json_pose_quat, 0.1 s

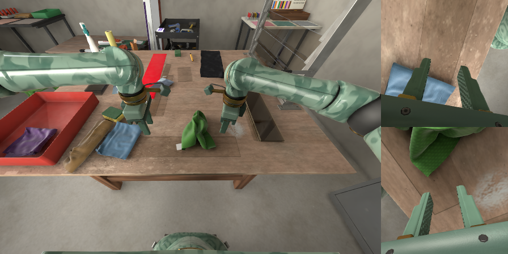R 510 -128 112, 0 4 -100, 96 -27 -1, 35. L 479 150 146, 0 -3 -100, -100 -1 0, 39. Base. Head 0 50. Camera 183 0 496, 64 0 -77, 0 -100 0
{"right": {"position": [0.510, -0.128, 0.112], "rotation": [0.015, -0.797, -0.603, -0.012], "gripper": 0.035}, "left": {"position": [0.479, 0.150, 0.146], "rotation": [0.010, 0.711, -0.703, 0.012], "gripper": 0.039}, "base": [0.000, 0.000, 0.000], "head": [0.002, 0.873]}

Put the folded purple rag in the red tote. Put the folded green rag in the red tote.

{"right": {"position": [0.505, -0.122, 0.107], "rotation": [0.019, -0.773, -0.634, -0.013], "gripper": 0.038}, "left": {"position": [0.481, 0.121, 0.137], "rotation": [0.017, 0.714, -0.699, 0.018]}}
